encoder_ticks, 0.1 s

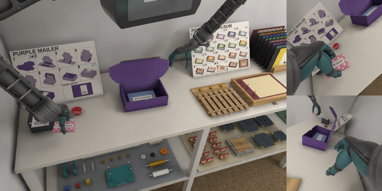R joints 1 76 -71 97 -22 31 55, 172 -317 120, -16 25 -95, 38 91 18, 83, tips 15 -2 125, 21 95 126, 4 96 126, -12 97 122. L joints -53 77 -49 106 88 43 -42, 19 382 112, 2 0 -100, -92 39 -1, 49, tips 16 -7 124, 21 -71 126, 4 -71 125, -13 -72 121. Torso joints 763. Base. Camera -752 426 908, 66 -36 -66, -46 -89 3
2063,2915,1244,3150,1800,2396,2671,83,15,-2,125,21,95,126,4,96,126,-12,97,122,1448,2925,1495,3253,3051,2532,1574,49,16,-7,124,21,-71,126,4,-71,125,-13,-72,121,763,0,0,2048

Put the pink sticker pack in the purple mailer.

2063,2913,1244,3147,1800,2397,2670,83,15,-2,125,21,95,126,4,96,126,-12,97,122,1484,2872,1464,3310,3145,2530,1433,34,15,-28,123,21,-59,123,4,-66,124,-13,-70,121,764,0,0,2048
